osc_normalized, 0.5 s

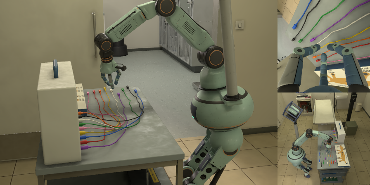R 498 62 98, -11 -35 -93, 81 51 -28, 24, tips 0 -20 147, 17 10 147, -17 10 147. Base. Camera 329 1868 621, 2 -95 -30, -100 -1 -1

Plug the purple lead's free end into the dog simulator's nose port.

[-0.092, -0.089, -0.038, -0.170, 0.157, 0.524, 0.67, 0.000, 0.000, 0.000, 0.000, 0.000, 0.000, 0.000, 0.000, 0.000, 0.000, 0.000, 0.000]
